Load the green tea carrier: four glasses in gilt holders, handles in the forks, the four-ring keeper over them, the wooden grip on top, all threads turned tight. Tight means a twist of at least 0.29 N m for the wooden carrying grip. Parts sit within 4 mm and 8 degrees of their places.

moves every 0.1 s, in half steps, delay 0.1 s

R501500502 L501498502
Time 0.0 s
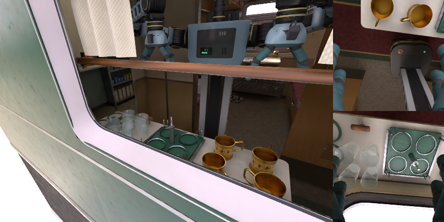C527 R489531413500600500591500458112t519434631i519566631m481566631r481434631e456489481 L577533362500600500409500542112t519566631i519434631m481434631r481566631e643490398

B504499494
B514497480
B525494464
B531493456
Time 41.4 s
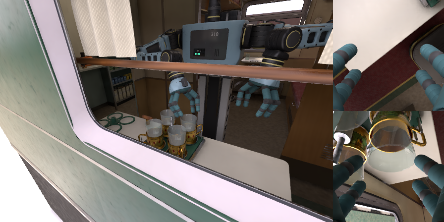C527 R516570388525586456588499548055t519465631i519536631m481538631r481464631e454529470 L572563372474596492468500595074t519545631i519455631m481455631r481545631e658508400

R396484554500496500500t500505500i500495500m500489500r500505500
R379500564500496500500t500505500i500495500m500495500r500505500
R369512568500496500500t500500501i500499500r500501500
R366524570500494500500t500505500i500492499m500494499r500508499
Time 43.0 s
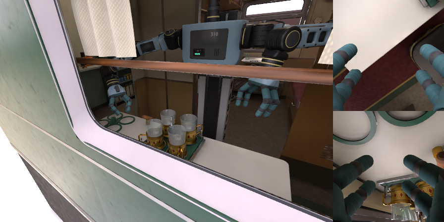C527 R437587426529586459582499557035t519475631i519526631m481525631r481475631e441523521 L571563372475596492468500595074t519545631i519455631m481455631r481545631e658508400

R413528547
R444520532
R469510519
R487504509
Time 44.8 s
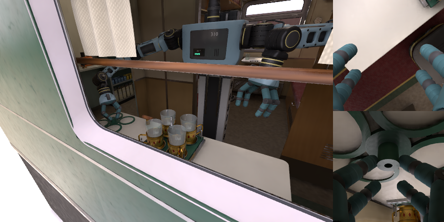C527 R422600434529587459581500558022t519481631i519519631m481519630r481482631e442527519 L571563372475596492468500595074t519545631i519455631m481455631r481545631e658508400

Rt500497500m500496501
R503496500t500504499i500495499m500497499r500504499
R508484497t500511497i500485496m500489496r500511495
R516470491t500517494i500477491m500482491r500518491
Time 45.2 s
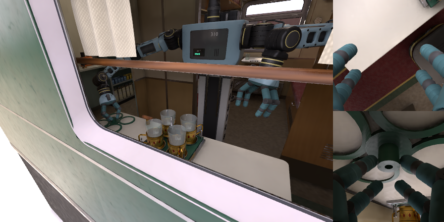C527 R423600434529587459581500558023t519481631i519520631m481515631r481485631e442527519 L571563372475596492468500595074t519545631i519455631m481455631r481545631e658508400

R535448477t500501500i500498500m500498500r500502500
R557428462t500506498i500490497m500495499r500504499
R579412449t500511496i500481493m500490496r500510496
R594406439t500514494i500478490m500485493r500515493
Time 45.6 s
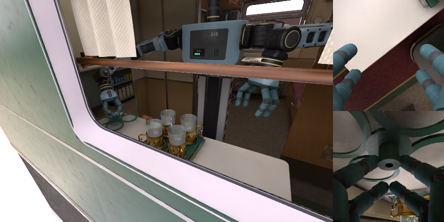C527 R428592430529587460582500558020t519483631i519519631m481508628r481493628e442525520 L571563372475596492468500595074t519545631i519455631m481455631r481545631e658508400

R604406432t500515494i500477490m500486493r500515493
R608406428r500513493
R608408428i500478491
R610408430t500514495i500479491m500487494r500512494
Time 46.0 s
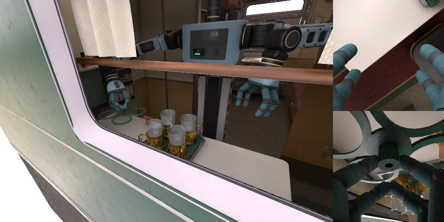C527 R444578419529587460582500558018t519484630i519518631m481506628r481495628e441522518 L571563372475596492468500595074t519545631i519455631m481455631r481545631e658508400

R611414429
R614420426
R618434421t500513495i500480491m500489494r500511494
R621450419i500481492
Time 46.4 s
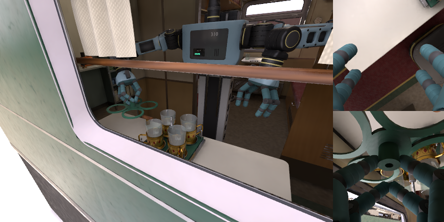C527 R461565408529587460582500558018t519484630i519518631m481506628r481495628e440522508 L571563372475596492468500595074t519545631i519455631m481455631r481545631e658508400

R626468418t500512496m500490495r500510495
R628484417
R629494416i500482493
R626500418m500491496r500509496
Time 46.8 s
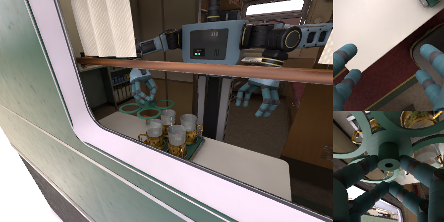C527 R481560395529587460581500558018t519483631i519518631m481506628r481495628e443524492 L571563372475596492468500595074t519545631i519455631m481455631r481545631e658508400

R618508424t500511496i500483493
R601512436
R576514451i500484494m500492496r500508496
R551512469t500510496m500493496r500507496
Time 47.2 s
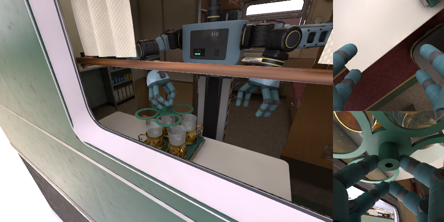C527 R499562383529587460581500558019t519483631i519518631m481506628r481495628e450525475 L572563371475596492468500595074t519545631i519455631m481455631r481545631e658508400

R528508485
Rt500510497r500507497
R503500500
Rt500511496i500482493m500491496r500509496
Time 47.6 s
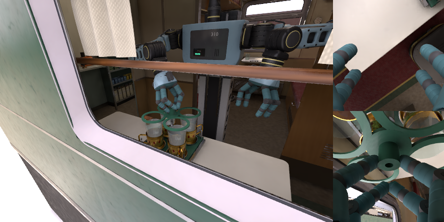C527 R504563380529587460581500558019t519483631i519518631m481506628r481495628e454526470 L572563372475596492468500595074t519545631i519455631m481455631r481545631e658508400

hold
Ri500484494m500492496r500508496
Rt500510497m500493497r500507497
R498500504
R498506504500498500500i500485495r500506497
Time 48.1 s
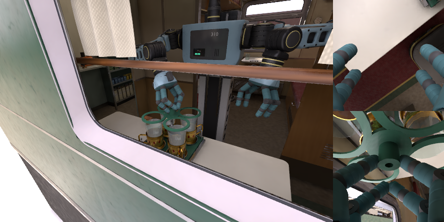C527 R504563380529587460581500558019t519483631i519518631m481507628r481495628e454526470 L572563372475596492468500595074t519545631i519455631m481455631r481545631e658508400

R497514502t500509497m500494497
R497524502i500486495r500505498
R497530502t500508497i500487495m500495498r500504498
R498534504m500496498
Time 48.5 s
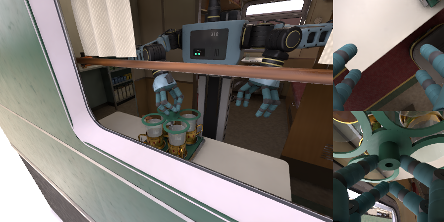C527 R503566380529587460581500559019t519483631i519519631m481507628r481495628e454527470 L572563372475596492468500595074t519545631i519455631m481455631r481545631e658508400

R498536504t499507498i500488496r500503499
R501538504m500497499
R500534503
R500528503i500489496
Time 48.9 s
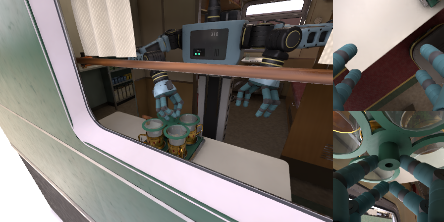C527 R503572380529587460581500559019t518483631i519519631m481507629r481494629e454529471 L572563372475596492468500595074t519545631i519455631m481455631r481545631e658508400

R500518503r500503499
R500510503t500506498i500490497m500497499r500502499
Rm500498499
Ri500491497r500501499
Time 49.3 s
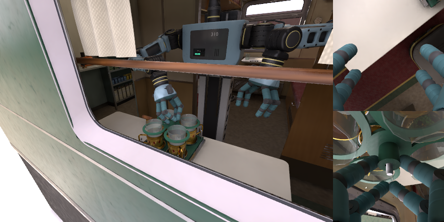C527 R503575380529587460581500559019t518483631i519519631m481507629r481494629e455531471 L572563372475596492468500595074t519545631i519455631m481455631r481545631e658508400

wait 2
R500500503500498500500t500503499i500495499m500499500r500501500
Rt500499500i500499500m500501500
R500498503t500498500i500502500m500502500r500498500
R500496503500498500500t500496500i500504500m500504500r500496500
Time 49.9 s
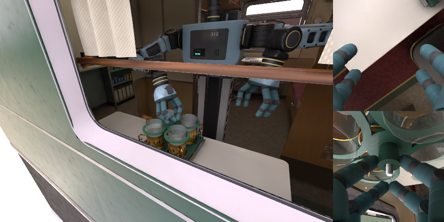C527 R503575380530587460581500559021t518482631i519519631m481508629r481493629e455531471 L572563372475596492468500595074t519545631i519455631m481455631r481545631e658508400

R500488503t500495500i500506500m500510501r500489501
R499478506i500504500m500511502r500488502
R490468517502496503500t500496500i500505500m500513502r500486502
R478464535507492507500i500501500
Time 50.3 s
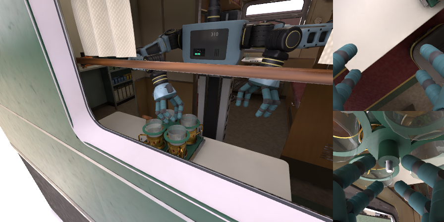C527 R503573380530587461580500560031t518477631i519524632m481517630r481484630e454531471 L572563372475596492468500595074t519545631i519455631m481455631r481545631e658508400

R461470559514488512500r500493501
R444478584520482515500m500503500
R430492606524478520500m500502500r500498500
R422506619527474525500
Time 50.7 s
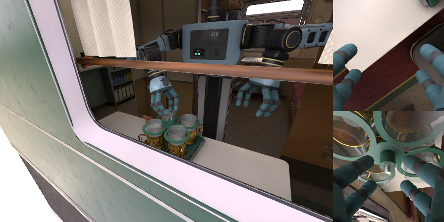C527 R497569389527591468576500565034t518475631i519525632m481524631r481476631e451527475 L572563372474596492468500595074t519545631i519455631m481455631r481545631e658508400

R419524624528472526500
R420544623528472526500
R424564618527474528500
R426578614526476526500
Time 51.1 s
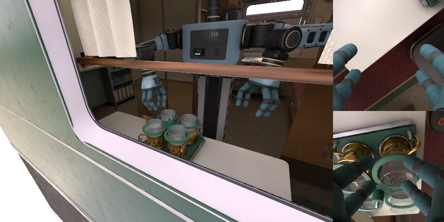C527 R484573407517597484566501575034t518475631i519525632m481525631r481475631e445524485 L572563372474596492468500595074t519545631i519455631m481455631r481545631e658508400

R433584606523478525500
R439584597519478523500
R451570579514482520500
R464548557510488515500
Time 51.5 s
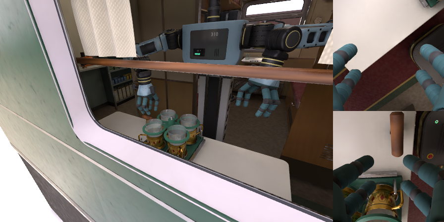C527 R473586423505600496556500583034t518475631i519525632m481525631r481475631e442525495 L571563372475596492468500595074t519545631i519455631m481455631r481545631e658508400

R478528535
hold
hold
R501502504
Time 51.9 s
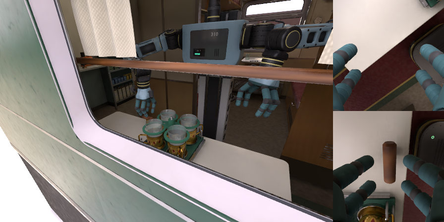C527 R469591429500600500553500585034t518475631i519525632m481525631r481475631e442526500 L571563372475596492468500595074t519545631i519455631m481455631r481545631e658508400

hold
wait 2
R501504502
R501512502
R501526502
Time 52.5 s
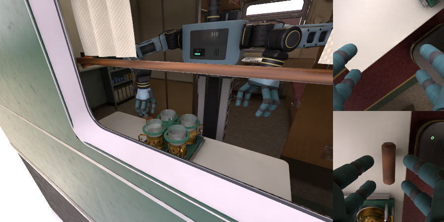C527 R469591429500600500553500585034t518475631i519525632m481525631r481475631e442526500 L571563372475596492468500595074t519545631i519455631m481455631r481545631e658508400

R501536502t500506500i500494500m500495500r500505500
R501536502
R501530502i500494500m500495500
R501520502500500500500t500506500i500494500m500495500r500505500
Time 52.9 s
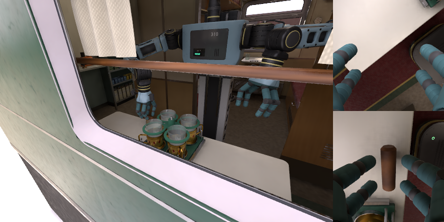C527 R470596429500600500553500585026t518479631i519522632m481522631r481478631e442528499 L571563372475596492468500595074t519545631i519455631m481455631r481545631e658508400

Rt500506500i500494500m500495500r500505500
R501504502t500506500i500494500m500495500r500505500
Rt500500499i500499499m500495500r500505500
Rt500502499i500497499m500499500r500501500
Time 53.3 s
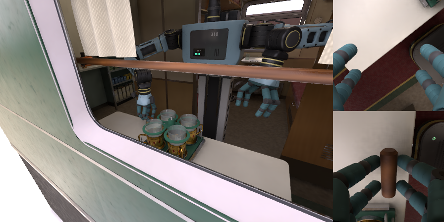C527 R470598429500600500553500585017t518484632i519517632m481517631r481483631e443529499 L571563372475596492468500595074t519545631i519455631m481455631r481545631e658508400

Rt500506497i500490496m500493497r500507497
R500496503t500511496i500484494m500488495r500512495
R500490503t500513495i500481492m500484493r500516493
R501474502t500512496
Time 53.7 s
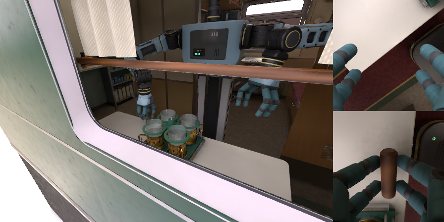C527 R470599429500600500553500585015t518485631i519516631m481516631r481484631e443529499 L571563372475596492468500595074t519545631i519455631m481455631r481545631e658508400

R502454499500498500500
R509430489500490500500
R519408475500478500500
R536392447500456500500
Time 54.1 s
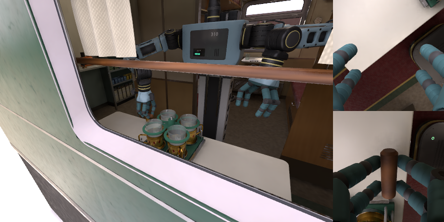C527 R470593429500600500552500585014t518486631i519516631m481515631r481485630e442527499 L571563372475596492468500595074t519545631i519455631m481455631r481545631e658508400

R553384423500436500500
R569382397500416500500e530458376
R582384381500404500500
R590396370500396500500
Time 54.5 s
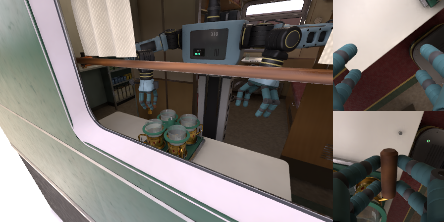C527 R477576418500600500525500597014t518486631i519516631m481515631r481485630e444522487 L571563372475596492468500595074t519545631i519455631m481455631r481545631e658508400

R594414370500392500500
R592442374500394500500
R585470381497400500500
R570494401497416500500
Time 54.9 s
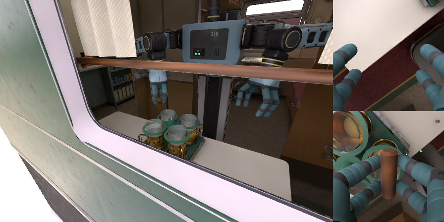C527 R491562398500600501470499595014t518486631i519516631m481515631r481485630e455515465 L572563372475596492468500595074t519545631i519455631m481455631r481545631e658508400

R553508423497434500500
R533512452497458500500
R517510476
hold
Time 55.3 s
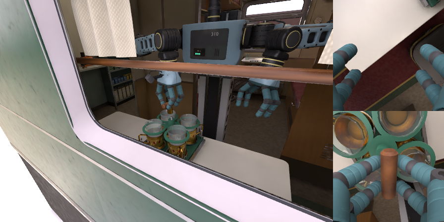C527 R501561384500600502435499576014t518486631i519516631m481515631r481485630e468513453 L572563371475596492468500595074t519545631i519455631m481455631r481545631e658508400

hold
hold
hold
hold
hold
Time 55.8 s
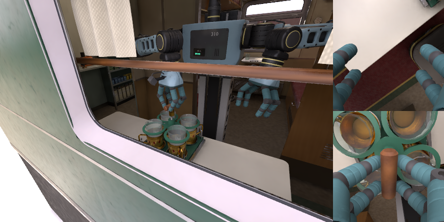C527 R502562383500600500432500573014t518486631i519516631m481515631r481485630e469513452 L572563372475596492468500595074t519545631i519455631m481455631r481545631e658508400

R498498504
R496498505
hold
hold
hold
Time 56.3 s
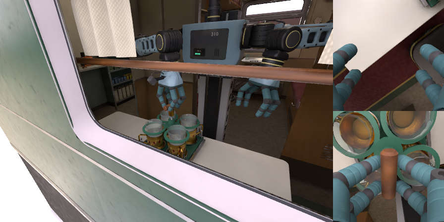C527 R501562383500600500432500573014t518486631i519516631m481515631r481485630e469513452 L572563372475596492468500595074t519545631i519455631m481455631r481545631e658508400

hold
R500500503500498500500
R500502503498496501500
R500504503500496503500
R500508503500496503500
R500510503
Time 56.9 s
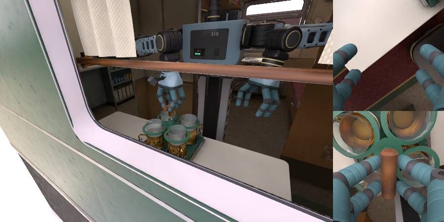C527 R501563383499600500431499572014t518486631i519516631m481515631r481485630e469513452 L572563372475596492468500595074t519545631i519455631m481455631r481545631e658508400

R500514503
R500514503
R500512503
R500510503498504501500
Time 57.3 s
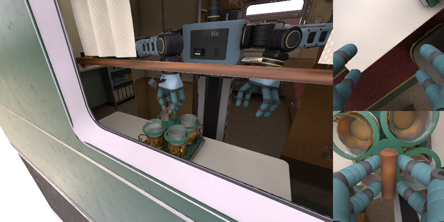C527 R501565383499600500430499572014t518486631i519516631m481515631r481485630e469514452 L572563372475596492468500595074t519545631i519455631m481455631r481545631e658508400

R500506503498520501500
R498502504498544501500
R498502504500580500500
R498502504500612500500
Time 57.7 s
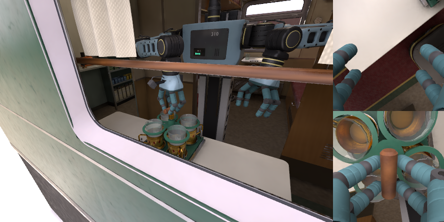C527 R502566383498600500440499580014t518486631i519515631m481515630r481485630e469515452 L572563372474596492468500595074t519545631i519455631m481455631r481545631e658508400

R498502504500636500500
R498502504500648500500
R498502504500652500500
R498502504500646500500
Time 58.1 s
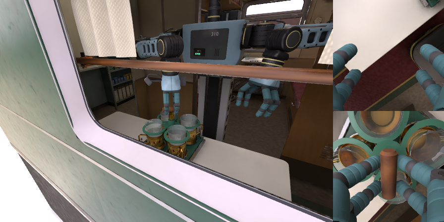C527 R501566383499600501505499600013t518486631i519515631m481515630r481485630e470515452 L572563372475596492468500595074t519545631i519455631m481455631r481545631e658508400

R498502504500626500500
R498502504500598500500
R500502503500562500500
hold
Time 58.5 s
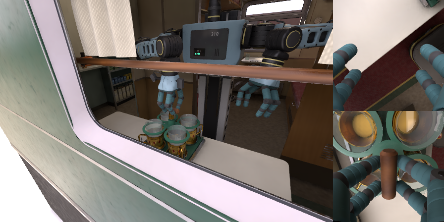C527 R501566383500600501565499576013t518486631i519515631m481515630r481485630e470516452 L572563372474596492468500595074t519545631i519455631m481455631r481545631e658508400

hold
hold
hold
hold
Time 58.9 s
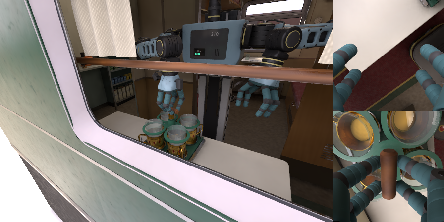C527 R501566383500600501571499570013t518486631i519515631m481515630r481485630e470517452 L572563372475596492468500595074t519545631i519455631m481455631r481545631e658508400

R500498503
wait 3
R500500503t500508497i500487495m500488495r500511496
Rt500503499i500495499m500496499r500504499
R499494506500498500500t500499500i500501500m500501500r500499500
R499486506t500497500i500503500m500503500r500497500
R498470504499500498500t500495500i500505500m500505500r500495500
R498456504t500502500i500496499m500498500r500502500
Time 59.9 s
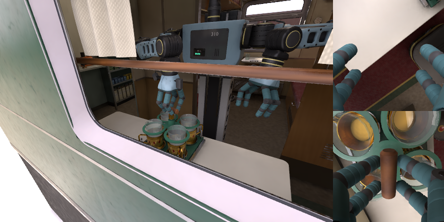C527 R501566383500600502571499571018t518484631i519518632m481517631r481483631e470516452 L572563371475596492468500595074t519545631i519455631m481455631r481545631e658508400

R496456501493504493500t500506498i500490497m500492498r500508498
R490466500485510486500t500508498i500488496m500490497r500510497
R481478494473518475500t500504500i500496500m500497500r500503500
R473486492461524466500t500502501i500498501m500498501r500501501
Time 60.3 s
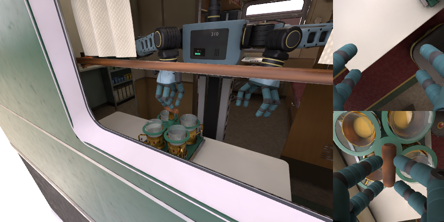C527 R501559382503600498572499569008t518487630i519512630m481513630r481487630e468514453 L572563372474596492468500595074t519545631i519455631m481455631r481545631e658508400

R464488491449530460500t500501501i500500502r500500502
R461490491442532460500t500503500i500498501m500498501r500502501
R464496491445532463500t500504501i500497501m500497501r500503501
R471506494449528470500i500496500m500496500r500504500
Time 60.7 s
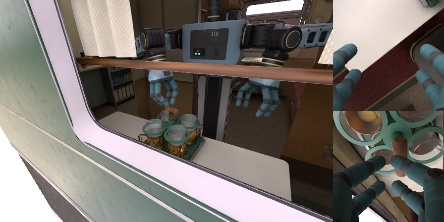C527 R497558380520595474581499558004t518490631i519510631m481511631r481488631e457520464 L571563372474596492468500595074t519545631i519455631m481455631r481545631e658508400

R479522495462520478500t500504500i500495500m500496500r500504500
R491536504475512486500t501504500m500495500r500505500
R515534538487506492500m500496500r500504500
R544524572t500504498i500494497m500496498r500504498
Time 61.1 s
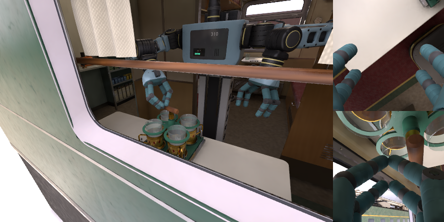C527 R493560378527583451588499548000t518493631i519507631m481507631r481492631e451527476 L572563372474596492468500595074t519545631i519455631m481455631r481545631e658508400

R574512570t500505498i500493497m500495498r500505498
R595508541t500506498
R595504492t500506498m500495498r500505498
R580502453t500505498
